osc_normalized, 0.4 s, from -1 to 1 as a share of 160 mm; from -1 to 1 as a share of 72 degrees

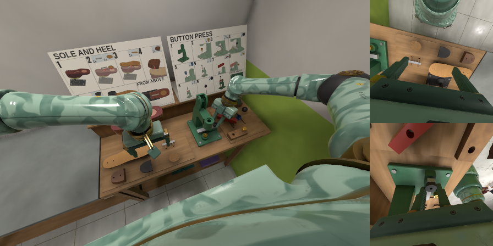R 426 -310 76, -15 39 -91, -93 -37 -1, 27. L 347 20 182, 0 -1 -100, 0 100 -1, 110. Base. Camera 127 -26 602, 55 -21 -81, -35 -94 0

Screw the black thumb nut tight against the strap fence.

[-0.001, -0.008, -0.001, -0.001, 0.001, -0.630, 0.68, 0.000, 0.000, 0.000, 0.000, 0.000, 0.000, -1.00, 0.000, 0.000, 0.000]
